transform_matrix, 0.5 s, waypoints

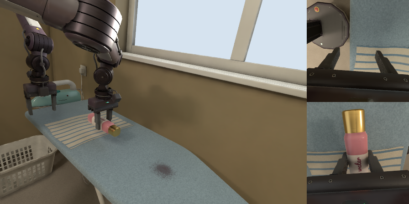R 488 -168 945, 1 0 -100, -100 -5 -1, 41. L 347 93 950, 0 0 -100, 100 1 0, 81. Base. Camera 125 -717 1289, 73 60 -33, 66 -74 12
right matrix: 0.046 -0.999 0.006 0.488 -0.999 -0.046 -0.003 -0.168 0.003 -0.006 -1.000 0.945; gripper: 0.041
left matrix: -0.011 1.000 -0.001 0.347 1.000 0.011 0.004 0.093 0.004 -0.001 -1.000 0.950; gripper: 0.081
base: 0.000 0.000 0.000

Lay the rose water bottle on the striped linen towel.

right matrix: 0.005 -1.000 -0.003 0.457 -1.000 -0.005 -0.001 -0.047 0.001 0.003 -1.000 0.936; gripper: 0.027
left matrix: -0.011 1.000 -0.001 0.348 1.000 0.011 0.004 0.094 0.004 -0.001 -1.000 0.950
